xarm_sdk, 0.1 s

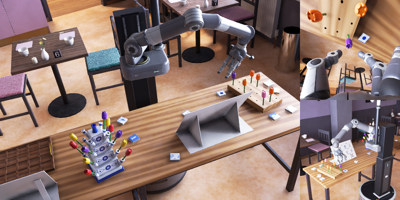R 94 627 185, -19 -14 -97, 54 -84 1, 47, tips 0 -36 176, 30 125 157, 0 34 178, -30 124 157. Base. Camera 1730 -144 1296, -79 9 -60, 19 98 -10
arm.set_servo_cartesian([93.9, 626.7, 185.1, 179.3, 13.4, 32.7])
arm.set_gripper_position(260)
arm.move_thumb(0.0, -35.8, 175.6)
arm.move_index(30.3, 124.7, 157.0)
arm.move_middle(0.0, 34.1, 178.3)
arm.move_ring(-30.3, 124.5, 157.2)
base.move(0.0, 0.0, 0.0)

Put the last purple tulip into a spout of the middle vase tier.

arm.set_servo_cartesian([94.0, 630.8, 174.7, 180.0, 13.0, 32.8])
arm.set_gripper_position(258)
arm.move_thumb(0.0, -35.4, 175.6)
arm.move_index(30.3, 124.8, 157.3)
arm.move_middle(0.0, 34.1, 178.2)
arm.move_ring(-30.3, 124.0, 158.1)
